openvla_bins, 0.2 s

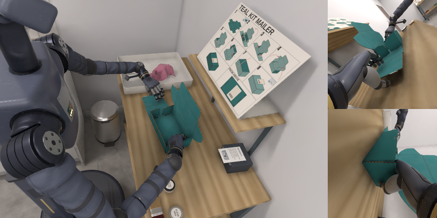R 90 184 1053, 53 21 82, -39 -80 46, 3, tips 12 37 122, 25 54 123, 8 55 125, -12 57 121, -26 57 110. L -53 -63 1261, 33 88 35, -48 -16 86, 60, tips 15 -9 124, 21 -84 125, 4 -84 125, -13 -85 122, -28 -87 109. Base. Camera 920, 9 -68 -73

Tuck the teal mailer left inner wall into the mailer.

129 129 132 115 133 127 0 128 129 127 128 126 127 128 129 128 128 128 128 128 127 128 132 123 113 142 124 131 161 128 128 128 128 128 128 128 128 128 128 128 128 128 128 128 128 128 128
